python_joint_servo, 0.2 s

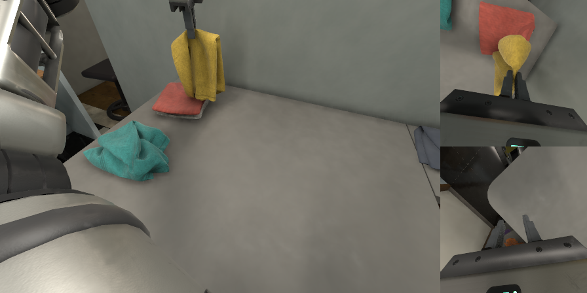R joints 102 66 -78 136 -70 102 -93, 289 -222 953, 0 1 -100, 25 97 1, 38. L joints 125 49 -119 54 -77 90 114, 551 464 1034, 21 9 -97, 90 38 23, 7. Torso joints 306. Base. Head 36 46. Camera 106 47 1181, 57 41 -72, 58 -81 0
right.servo_j([1.779, 1.145, -1.358, 2.366, -1.217, 1.778, -1.625])
right.gripper.move(0.038)
left.servo_j([2.182, 0.851, -2.077, 0.948, -1.338, 1.572, 1.989])
left.gripper.move(0.007)
torso.move(0.306)
base.move(0.000, 0.000, 0.000)
head.move(0.620, 0.798)

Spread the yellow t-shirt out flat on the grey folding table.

left.servo_j([2.224, 0.861, -2.085, 1.084, -1.312, 1.604, 2.081])
